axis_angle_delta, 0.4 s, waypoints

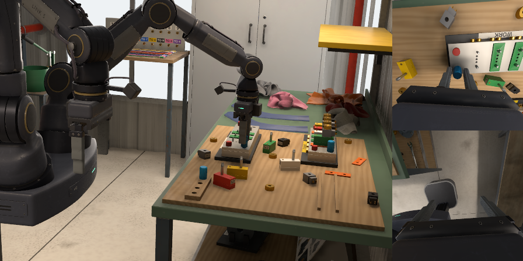R 296 -316 204, 0 0 -100, -8 -100 0, 110. L 573 319 83, 0 0 -100, 23 97 0, 29. Base. Camera 626 -1330 562, -12 96 -27, 99 13 4

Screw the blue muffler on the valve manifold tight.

right position: 0.0 0.0 0.1
left position: 0.1 0.0 0.0; rotation: 0.27 0.71 0.65 0.4; gripper: 1.3
